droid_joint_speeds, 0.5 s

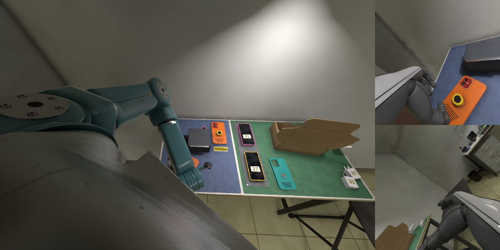R joints -11 32 -11 14 20 88 127, 201 -508 104, 81 57 11, 58 -81 -11, 96, tips 15 -12 123, 21 106 124, 4 106 125. L joints 62 28 -129 118 -139 102 23, 233 235 96, 16 -2 -99, -4 -100 1, 27, tips 16 -18 106, 16 -76 107, 6 -44 74. Torso joints 480. Base. Head 42 52. Camera 79 50 730, 46 41 -79, 67 -74 0

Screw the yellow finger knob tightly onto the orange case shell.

[-0.07, 0.01, 0.01, 0.12, 0.02, -0.05, -0.02, 0.00, 0.000, 0.000, 0.000, 0.000, 0.000, 0.000, 0.000, 0.000, 0.000, 0.00, 0.02, -0.03, 0.27, -0.07, 0.23, 0.32, 0.71, 0.000, 0.000, 0.000, 0.000, 0.000, 0.000, 0.000, 0.000, 0.000, -0.001, 0.000, 0.000, 0.000, 0.00, 0.00]
